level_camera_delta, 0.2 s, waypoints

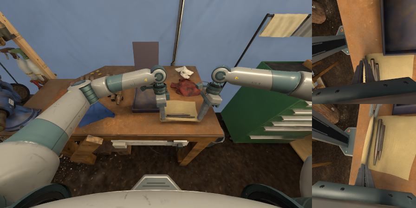R 254 531 340, -14 95 -28, 1 28 96, 2. L 44 537 346, 13 95 -28, 1 29 96, 7. Base. Head 0 50. Camera 638, 0 77 64, 100 0 0

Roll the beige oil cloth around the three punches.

R500496531479500501498 L501495527479500500498 B500500500 E501500
